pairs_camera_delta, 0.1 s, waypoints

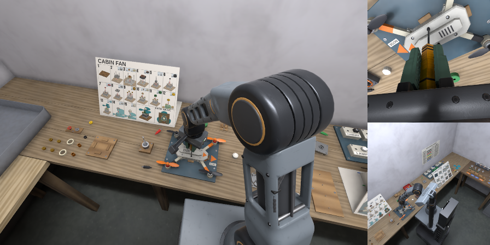R 34 93 716, 0 61 79, -83 -45 34, 17. Base. Head 8 52. Camera 748, 0 -62 -79

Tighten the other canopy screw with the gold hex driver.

position x=+1 y=+2 z=+3 rotation rx=+0.0 ry=-10.8 rz=-13.8 grip=-16 | base forward=+0 left=+0 turn_left=+0.0 | head pan=-0.4 tilt=-0.1
